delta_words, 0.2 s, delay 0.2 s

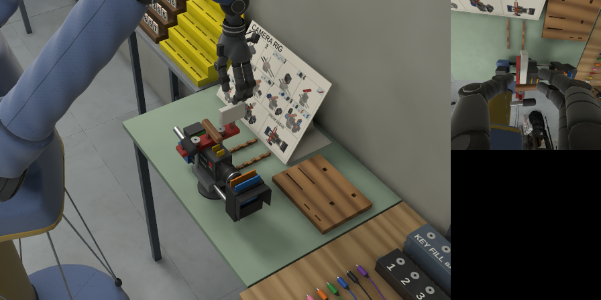R 11 1025 1282, -2 99 -13, 54 -10 -83, 46, tips 0 -35 177, 15 33 178, -15 33 179. Base. Camera 1342, -1 70 71, 100 1 0

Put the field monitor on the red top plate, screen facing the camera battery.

R left 1 up 68 near 1 tipaway 0 open 34t500483500i500518500m500518500 B500500500
